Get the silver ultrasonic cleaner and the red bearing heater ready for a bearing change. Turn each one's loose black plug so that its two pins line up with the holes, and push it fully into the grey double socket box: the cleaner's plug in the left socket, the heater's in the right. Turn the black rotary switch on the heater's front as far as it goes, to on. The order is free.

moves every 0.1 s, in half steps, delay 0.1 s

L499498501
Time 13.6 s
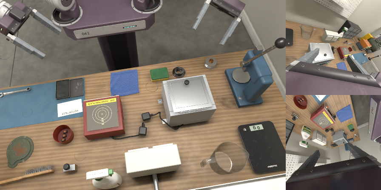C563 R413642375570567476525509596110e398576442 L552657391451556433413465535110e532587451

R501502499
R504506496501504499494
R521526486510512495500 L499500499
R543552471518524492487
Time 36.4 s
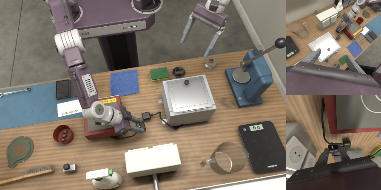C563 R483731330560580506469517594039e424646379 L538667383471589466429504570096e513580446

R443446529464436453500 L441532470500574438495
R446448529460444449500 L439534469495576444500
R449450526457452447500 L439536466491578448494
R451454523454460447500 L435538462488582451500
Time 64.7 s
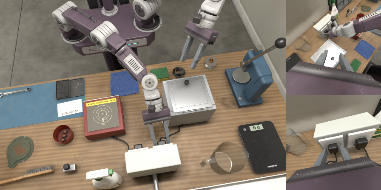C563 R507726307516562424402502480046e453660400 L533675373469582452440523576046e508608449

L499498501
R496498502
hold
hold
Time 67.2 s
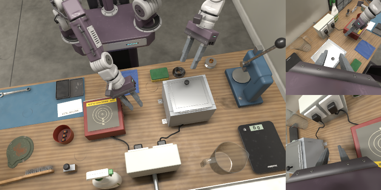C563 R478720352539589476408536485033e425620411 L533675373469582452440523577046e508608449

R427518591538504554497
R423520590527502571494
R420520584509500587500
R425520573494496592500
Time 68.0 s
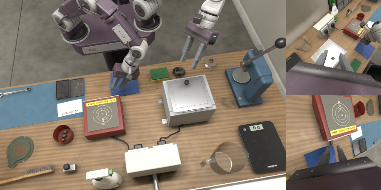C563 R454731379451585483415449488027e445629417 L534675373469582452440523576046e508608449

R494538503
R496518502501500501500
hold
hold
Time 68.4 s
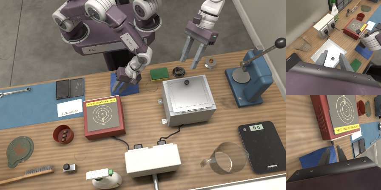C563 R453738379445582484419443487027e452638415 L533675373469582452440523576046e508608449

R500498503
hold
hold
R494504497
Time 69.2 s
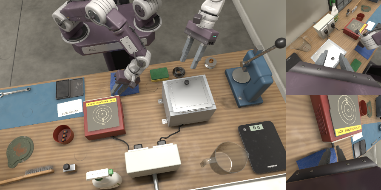C563 R451741377444582484419442486024e452639413 L534675373469582452440523576046e508608449

R485516489
R493506496
hold
hold
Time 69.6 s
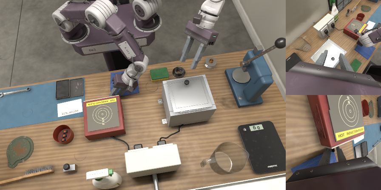C563 R449744374445582484419443486024e452641411 L534675373469582452440523576046e508608449

R499498501500500500476
hold
hold
hold
hold
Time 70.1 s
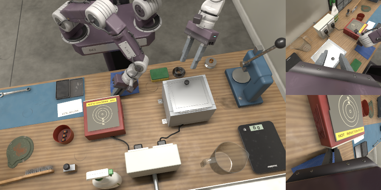C563 R449744374444582484419442486010e452642411 L534675373469582452440523576046e508608449

hold
R497500500501500493500
R499500501503500481500
R499504504508500459500
R500506506513500439500
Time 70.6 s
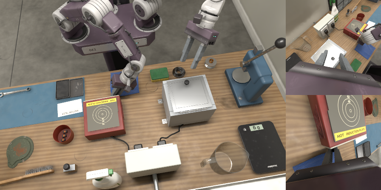C563 R449744374453587485414451485010e449639411 L534675373469582452440523576046e508608449

R502504507516502433500
R503504508513502439500
R502502507509502454500
R502502507506502467500
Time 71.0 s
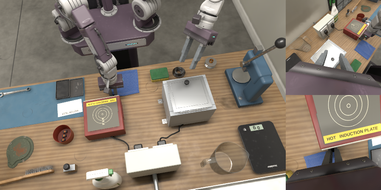C563 R449744374503600494402502483010e428623408 L533675372469582452440523577046e508608449

R500502506505502474500
R500502506505502477500
R500502506503502479500
R499502507505500477500
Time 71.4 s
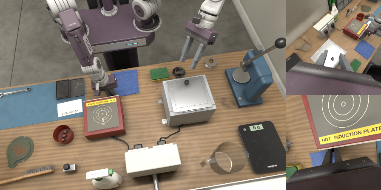C563 R450744374522597497404521483010e421623405 L533675373469582452440523576046e508608449

R500502508507500474500
R499504510509500470500
R502504510511500461500
R503502508512500454500
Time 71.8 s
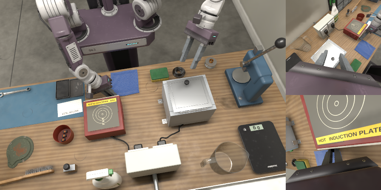C563 R450744374545589500412545485010e413625400 L533675373469582452440523576046e508608449

R502502507510500463500
R503500506506500476500
hold
hold
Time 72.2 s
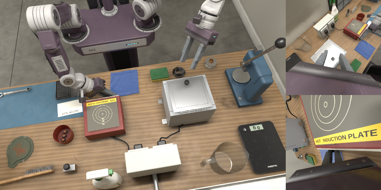C563 R450744374561579503422561487010e406630394 L533675373469582452440523576046e508608449

R502500504503500494500
hold
hold
R499498501500500500500
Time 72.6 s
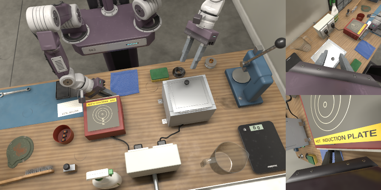C563 R450744374561579503422561487010e406630394 L533675373469582452440523576046e508608449

hold
hold
hold
R497498500500500500500
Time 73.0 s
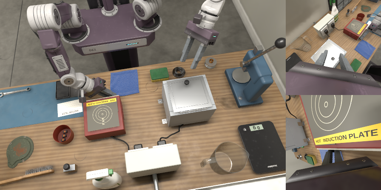C563 R450744374559580502420559487010e407630394 L534675373469582452440523576046e508608449

hold
hold
hold
R499498501500500497514
R500500503501500496500
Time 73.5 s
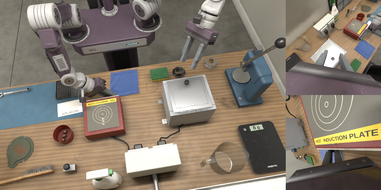C563 R450744374558581502420558486010e407629395 L534675373469582452440523576046e508608449

R502500504503500494500
R502500504501500496500
hold
hold
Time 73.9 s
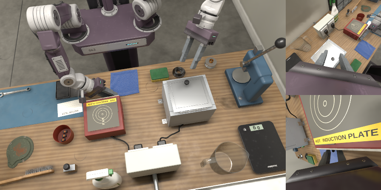C563 R450744374560580503421560487024e407630394 L533675373469582452440523576046e508608449

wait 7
R499498501
R494494500
R484480499
R476464500500500500508
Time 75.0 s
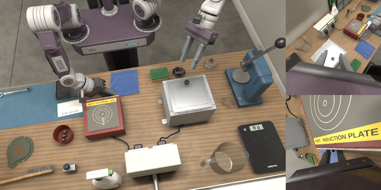C563 R450744374560580503421560487024e406629395 L533675373469582452440523576046e508608449

R469446501497500500500
R467432500493500502532
R477420498486500501500
R491416498480498501508
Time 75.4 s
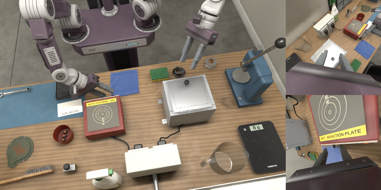C563 R443731374560580500421559485058e402619406 L533675373469582452440523577046e508608449

R499436499483498501500
R501460501490500499500
R501482501496500499500
hold
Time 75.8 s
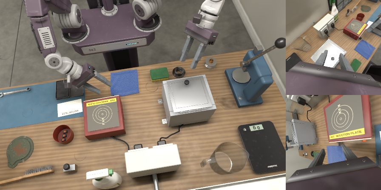C563 R443720374560580492421557479066e402613416 L533675373469582452440523576046e508608449

hold
hold
hold
hold
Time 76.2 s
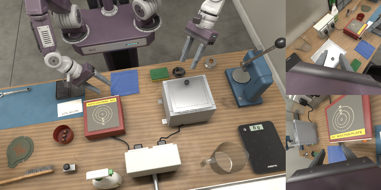C563 R443719373560580492421557478066e402613416 L533675373469582452440523576046e508608449

hold
hold
hold
hold
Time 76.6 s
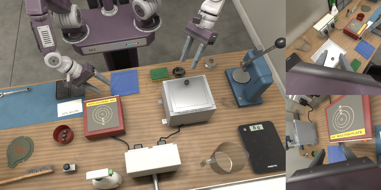C563 R443719373560580492421557478066e402613416 L533675373469582452440523576046e508608449

hold
hold
hold
hold
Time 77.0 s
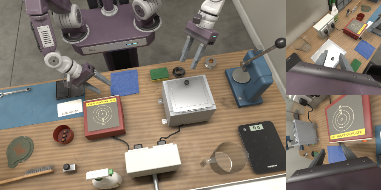C563 R443719373560580492421557478066e402613416 L533675373469582452440523576046e508608449

done
